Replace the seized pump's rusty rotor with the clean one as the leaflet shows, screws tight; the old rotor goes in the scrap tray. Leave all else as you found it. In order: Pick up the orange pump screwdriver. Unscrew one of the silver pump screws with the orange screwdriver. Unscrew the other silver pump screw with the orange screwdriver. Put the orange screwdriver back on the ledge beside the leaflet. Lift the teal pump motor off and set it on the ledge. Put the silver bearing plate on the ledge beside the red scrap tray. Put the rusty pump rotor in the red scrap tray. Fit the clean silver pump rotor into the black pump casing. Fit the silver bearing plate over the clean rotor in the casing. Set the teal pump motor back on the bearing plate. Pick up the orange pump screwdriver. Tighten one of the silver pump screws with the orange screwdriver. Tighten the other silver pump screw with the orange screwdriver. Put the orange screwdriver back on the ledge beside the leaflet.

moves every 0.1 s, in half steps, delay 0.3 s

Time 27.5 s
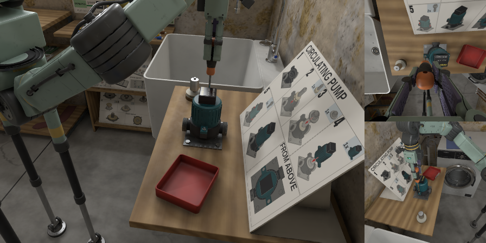C537 R521570421500600500462500408031e473541352

R499498502500622500500e498498499
R498500499500612500500
R498508499500570500500
R500512500500520500500
R500512500500458500500
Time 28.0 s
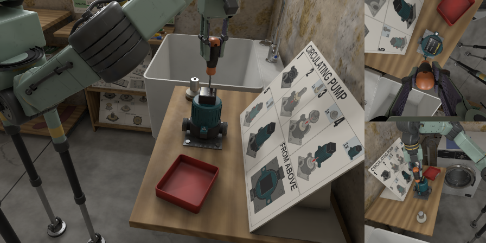C537 R521569421500600500400500491031e472539351

R503506500500408500500e525538497
R503504500500386500500
R502504501500378500500
R502504501500376500500
R502504501502374501500
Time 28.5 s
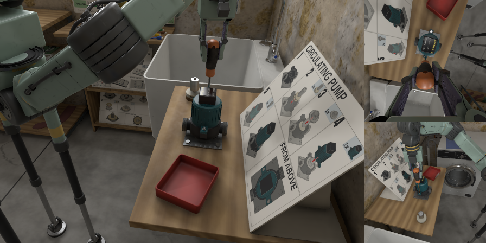C537 R521571421500600500404500471031e475544351

R502504501502376501500
R500504500502376501500e510522497
R500504500502378501500e502508497
R500504500500378500500e498502496
R499504502500376500500e500502497
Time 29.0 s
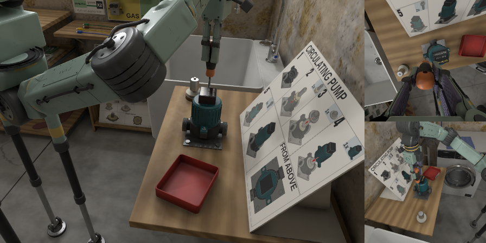C537 R521571421500600499482499402031e480551352

R499504502500378500500e500502497
R500504500500376500500e500502497
R500504500500376500500e500504497
R500504500500378500500e500500500
R500504500500376500500e498500499
